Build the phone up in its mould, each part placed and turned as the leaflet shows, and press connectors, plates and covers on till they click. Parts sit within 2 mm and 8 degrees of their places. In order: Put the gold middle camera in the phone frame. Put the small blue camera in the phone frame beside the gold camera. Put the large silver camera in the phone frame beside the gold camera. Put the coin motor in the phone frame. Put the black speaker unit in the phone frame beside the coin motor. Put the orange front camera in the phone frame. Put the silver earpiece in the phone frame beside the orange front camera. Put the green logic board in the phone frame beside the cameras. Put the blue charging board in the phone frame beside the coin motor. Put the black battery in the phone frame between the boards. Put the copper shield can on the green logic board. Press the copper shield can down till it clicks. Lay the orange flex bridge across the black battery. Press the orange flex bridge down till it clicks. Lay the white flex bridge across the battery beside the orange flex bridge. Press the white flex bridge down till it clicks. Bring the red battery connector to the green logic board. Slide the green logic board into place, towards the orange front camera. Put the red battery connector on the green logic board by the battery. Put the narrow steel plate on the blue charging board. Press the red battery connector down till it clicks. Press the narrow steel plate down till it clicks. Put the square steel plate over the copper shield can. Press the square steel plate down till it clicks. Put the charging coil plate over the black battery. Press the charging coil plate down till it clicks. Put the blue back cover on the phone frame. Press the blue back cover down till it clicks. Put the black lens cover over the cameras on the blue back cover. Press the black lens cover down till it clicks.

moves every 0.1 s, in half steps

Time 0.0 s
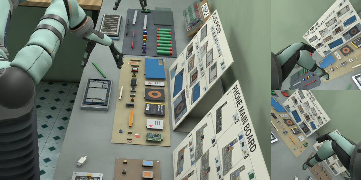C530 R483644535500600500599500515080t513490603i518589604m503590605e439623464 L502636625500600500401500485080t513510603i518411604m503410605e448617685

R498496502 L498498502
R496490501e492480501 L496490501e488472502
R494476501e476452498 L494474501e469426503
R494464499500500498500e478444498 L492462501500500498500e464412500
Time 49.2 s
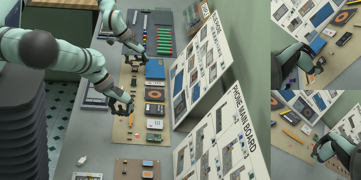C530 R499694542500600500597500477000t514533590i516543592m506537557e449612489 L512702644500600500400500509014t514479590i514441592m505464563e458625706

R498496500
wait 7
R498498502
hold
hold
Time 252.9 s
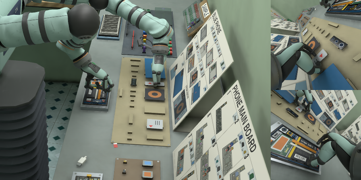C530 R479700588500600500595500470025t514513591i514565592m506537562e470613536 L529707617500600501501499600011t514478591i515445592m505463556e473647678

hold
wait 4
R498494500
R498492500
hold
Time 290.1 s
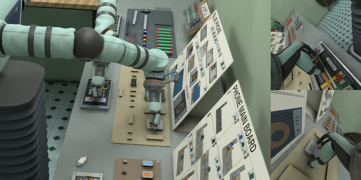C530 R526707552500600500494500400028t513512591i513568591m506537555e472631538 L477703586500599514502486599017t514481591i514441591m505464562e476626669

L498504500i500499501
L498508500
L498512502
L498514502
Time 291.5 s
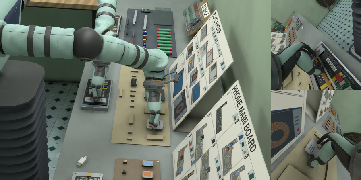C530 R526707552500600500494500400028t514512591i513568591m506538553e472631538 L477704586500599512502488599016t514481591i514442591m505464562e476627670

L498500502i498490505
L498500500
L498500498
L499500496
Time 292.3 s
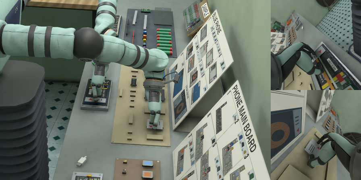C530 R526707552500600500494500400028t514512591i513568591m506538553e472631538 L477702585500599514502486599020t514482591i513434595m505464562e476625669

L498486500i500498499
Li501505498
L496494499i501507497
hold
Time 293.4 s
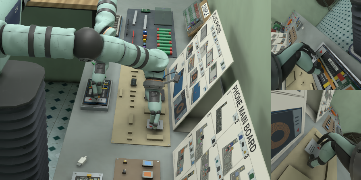C530 R526707552500600500494500400028t514512591i513568591m506538553e472631538 L478700586500599514502486599019t513483591i514438592m505464562e475624670

L536476526496500499500t499515509i499484510
L549476536496500499500t500515512i500483512
R498496500 L556478541496500501500t501517509i501486508
R498492500 L560480542494502501500i501492503
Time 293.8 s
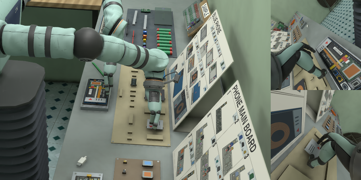C530 R526707552500600500494500400028t514512591i513568591m506538553e472631538 L489695593500599511502489599050t513502603i513415604m505464562e474625678

R498484500 L562484544494502499500t500507501i500496500
R496478501 L562486544496500499500t499503499i500498499
R486480510 L560488542496500499500
R474488522 L560492542494500499500t500501500
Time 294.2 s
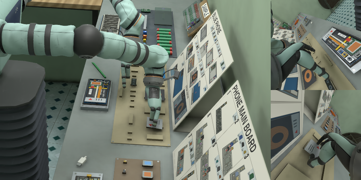C530 R525704554500600500494500400023t513514590i514563591m506538553e472628537 L503692603500600506503494600060t513510603i513412604m505464562e471629685

R461490540t500504500i500496500 L560496544494500499500
R449490555i500497500 L560498544496500499500
R442490560500498502500t500501500i500497501m500499510e499496516 L558500542496500497500e503518494
R461494538t501502500i501496501 L534500526e503510494
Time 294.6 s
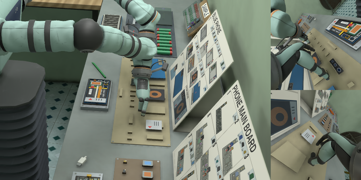C530 R515702565500600500495500400018t513518590i514559591m506537555e472625539 L517692613500600502504498600060t513511603i513411604m505464562e471634687

R486498512t501503500i500496501 Le503506494
Rt501504500i501495500 L498498498500500500500
Rt500504500i500495500
Rt500504500i500495500
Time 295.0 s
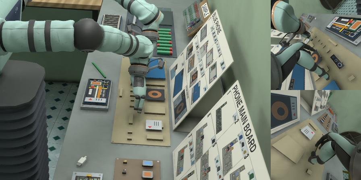C530 R514702566500600500495500400012t514521590i515554591m506537563e472625540 L518693614500600502504498600061t513511603i513411604m505464562e471634687

Ri500495500
Rt501503500i501495500
Rt501503500i501495500
Rt500504500i500495500
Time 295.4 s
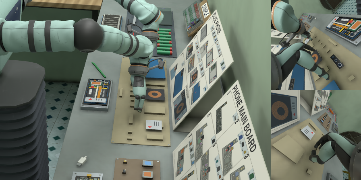C530 R514703566500600500495500400004t515525590i516547592m506537563e472625540 L518693614500600502504498600061t513511603i513411604m505464562e471634687

Rt500504500i501495500
hold
Rt500504500
Rt500504500
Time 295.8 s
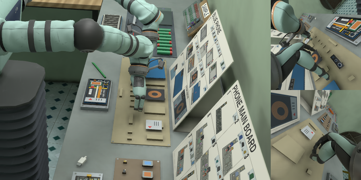C530 R514703566500600500495500400000t515529591i517543592m506537563e472625540 L518693614500600502504498600061t513511603i513411604m505464562e471634687

Rt500504500
Rt500505500
Rt500505500
Rt500501499i500498499
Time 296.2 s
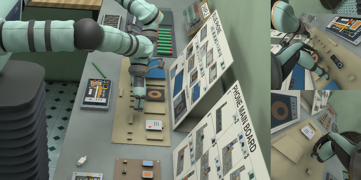C530 R514703566500600500495500400000t515534591i517543592m506537563e472625540 L518693614500600502504498600061t513511603i513411604m505464562e471634687

Rt500502498i500496498m500499498
Rm500500497
Ri500497498m500500497
Rm500500497
hold
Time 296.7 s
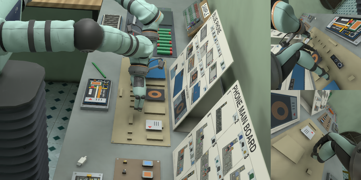C530 R514703566500600500495500400000t514533590i516542591m506537559e472625540 L518693614500600502504498600061t513511603i513411604m505464562e471634687

Rm500500498
hold
Rt501502499i501498499
hold
Ri500499499
hold
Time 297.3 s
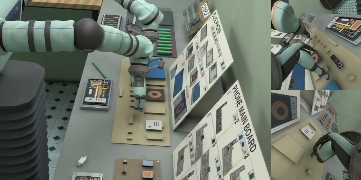C530 R514703566500600500495500400000t515533590i517542592m506537558e472625540 L518693614500600502504498600061t513511603i513411604m505464562e471634687

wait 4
Rt500501499
hold
Li501500500m500500504
Li502500500m499494521
Li504500501m498473538
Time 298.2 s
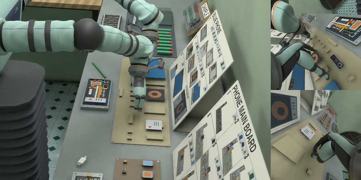C530 R514703566500600500495500400000t515533590i516542591m506537558e472625540 L518693614500600502504498600060t513511603i514411604m504464569e471634687

Lm499452536
Lm499453520
Rt500502499 Li501500500m499473504
Lm500488500
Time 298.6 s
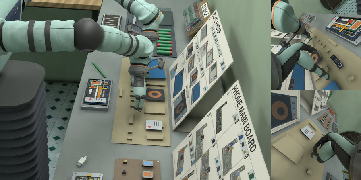C530 R514703566500600500495500400000t514533590i516542591m506537558e472625540 L518693614500600502504498600080t513511603i517411604m504415605e471634687

hold
R498494500
R498488500
R496480497
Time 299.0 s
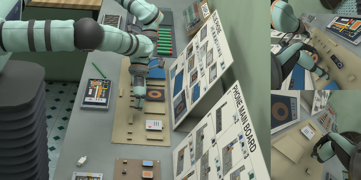C530 R514702566500600500495500400000t514533590i516542591m506537558e472624540 L518693614500600502504498600080t513511603i518411604m504410606e471634687

R499478494t500494502i499507501m500500501
R504478490t499483504i498521503m500499503
R508480485t499476503i497528502m499500504
R511482480m499500504
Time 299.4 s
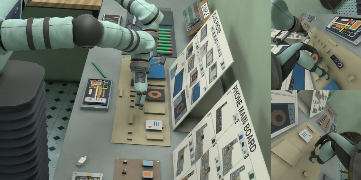C530 R515698565500600500495500400010t514523593i514556594m506536559e471621539 L518693614500600502504498600080t513511603i518411604m504410606e471634687

R514484478t499488500
R514488478t499495499m500500501
R514494478
R514496478
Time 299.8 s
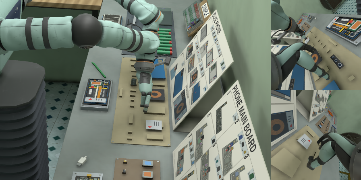C530 R518696560500600500495500400034t513508593i513572594m505537562e471620537 L518693614500600502504498600080t513511603i518411604m504410606e471634687

R514500478
R514506476
R514510476
R512512478
